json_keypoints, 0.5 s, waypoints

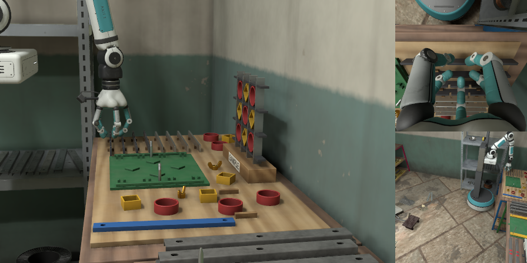R 401 143 57, 0 0 -100, 81 59 0, 42, tips 0 -34 145, 25 -9 145, 16 21 145, -15 21 145, -25 -8 145. Base. Camera 400 -1490 414, 17 96 -21, 98 -17 1
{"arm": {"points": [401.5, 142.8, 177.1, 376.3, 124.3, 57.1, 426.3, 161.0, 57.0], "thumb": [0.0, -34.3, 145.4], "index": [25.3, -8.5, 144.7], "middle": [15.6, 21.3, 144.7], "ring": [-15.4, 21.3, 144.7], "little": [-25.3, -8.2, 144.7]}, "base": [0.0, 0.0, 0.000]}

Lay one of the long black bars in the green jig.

{"arm": {"points": [401.6, 142.2, 175.7, 373.9, 122.1, 55.8, 428.8, 162.5, 55.7], "thumb": [0.0, -32.3, 145.8], "index": [30.2, -9.5, 146.4], "middle": [19.1, 25.6, 146.1], "ring": [-19.0, 25.6, 146.1], "little": [-30.2, -9.5, 146.3]}, "base": [0.0, -0.1, 0.000]}
